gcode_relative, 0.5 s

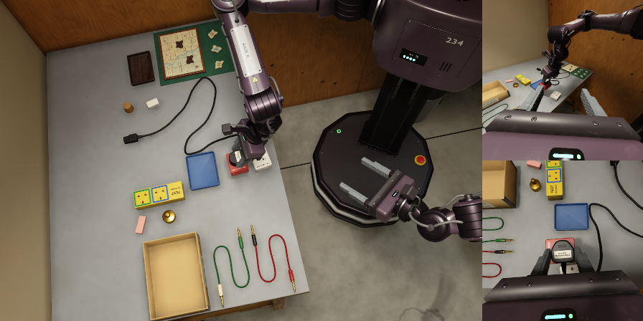R 454 -389 931, 27 -34 -90, -78 -63 0, 46. L 461 -60 1124, -30 -92 -25, -95 31 0, 74. Camera 893 -76 2147, -32 -23 -92, -42 91 -8

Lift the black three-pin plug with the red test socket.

T1 G91 G1 X-27.0 Y8.1 Z14.4 A-0.2 B-0.2 C14.4 S36.2
T2 G91 G1 X-14.2 Y-90.5 Z-72.8 A0.8 B-0.2 C0.2 S74.0
